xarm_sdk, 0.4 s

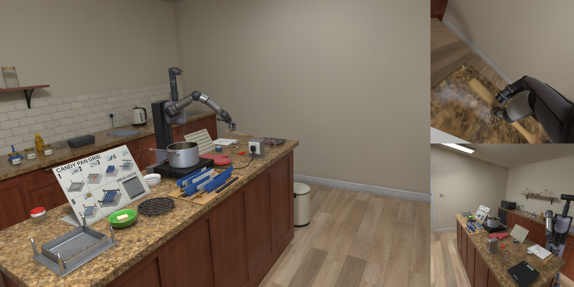R 581 -5 62, 0 5 -100, 51 86 4, 10, tips 8 24 105, 17 45 105, 3 47 105, -9 37 46. Base. Camera 1157 -2600 657, -27 93 -26, 96 26 -8
arm.set_servo_cartesian([580.8, -4.5, 62.2, 177.5, -1.5, 149.6])
arm.set_gripper_position(103)
arm.move_thumb(8.2, 23.9, 104.5)
arm.move_index(16.5, 45.3, 104.8)
arm.move_middle(2.9, 47.1, 105.3)
arm.move_ring(-8.5, 36.7, 46.5)
base.move(0.0, 0.0, 0.0)

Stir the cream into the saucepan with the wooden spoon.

arm.set_servo_cartesian([577.1, 2.7, 53.5, 180.1, 0.1, 152.2])
arm.set_gripper_position(0)
arm.move_thumb(14.2, 51.9, 93.5)
arm.move_index(16.5, 29.5, 97.3)
arm.move_middle(4.1, 34.8, 99.1)
arm.move_ring(-8.5, 36.7, 46.4)
base.move(-0.1, 0.1, 0.0)
